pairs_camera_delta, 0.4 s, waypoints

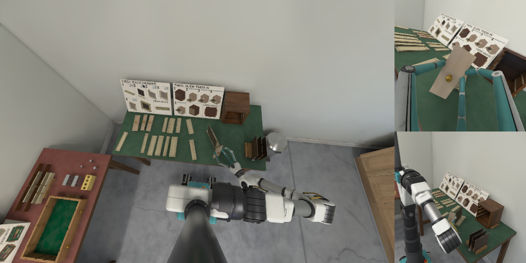R 174 138 1083, -52 -67 53, 86 -39 34, 43, tips 0 -48 199, 9 14 195, -12 14 196. Base. Camera 1181, -1 -40 -92

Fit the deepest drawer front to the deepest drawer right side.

position x=+34 y=-54 z=+22 rotation rx=+14.0 ry=+6.7 rz=+5.8 grip=-14 thumb thumb_x=+0 thumb_y=+47 thumb_z=-12 index index_x=-7 index_y=-33 index_z=-9 middle middle_x=+7 middle_y=-29 middle_z=-8 | base forward=+0 left=+0 turn_left=+0.0
